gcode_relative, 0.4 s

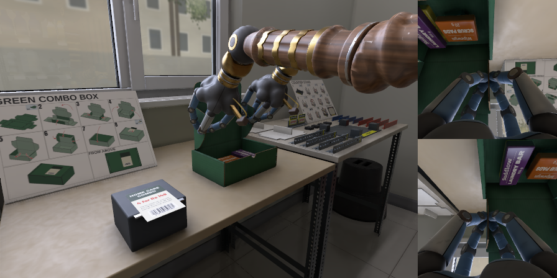R 621 -50 922, 63 1 -77, 54 71 45, 5, tips 0 -12 179, 11 1 179, 0 12 179, -11 -1 179. L 620 168 920, 64 -1 -77, -52 73 -44, 7, tips 0 17 176, 9 1 178, -2 -9 177, -14 3 178. Base. Camera 57 583 1067, 76 -59 -26, -62 -79 -1

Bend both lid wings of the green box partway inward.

T1 G91 G1 X3.4 Y11.0 Z-0.2 A0.0 B0.0 C-3.0 S0.0
T1 M100 (thumb) 0.0 -0.6 0.9
T1 M100 (index) -0.3 -0.3 1.0
T1 M100 (middle) 0.8 1.4 1.1
T1 M100 (ring) 0.7 2.0 -0.5
T2 G91 G1 X3.3 Y-11.3 Z-0.3 A-0.2 B0.4 C3.2 S0.0
T2 M100 (thumb) 1.0 1.9 1.1
T2 M100 (index) -1.1 1.8 -1.2
T2 M100 (middle) 0.8 0.2 1.2
T2 M100 (ring) 0.8 -3.1 -0.6
